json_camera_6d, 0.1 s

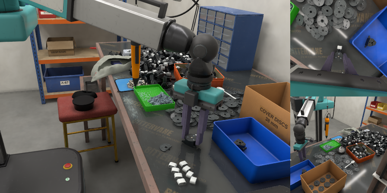R 140 121 734, -2 90 43, 76 30 -58, 36. Camera 1196, 2 -90 -43
{"arm": {"position": [0.140, 0.121, 0.734], "rotation": [0.654, -0.311, 0.690, 0.756, 0.297, -0.583], "gripper": 0.036}}

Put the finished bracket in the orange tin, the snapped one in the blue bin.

{"arm": {"position": [0.140, 0.116, 0.733], "rotation": [0.654, -0.311, 0.690, 0.756, 0.297, -0.583], "gripper": 0.026}}
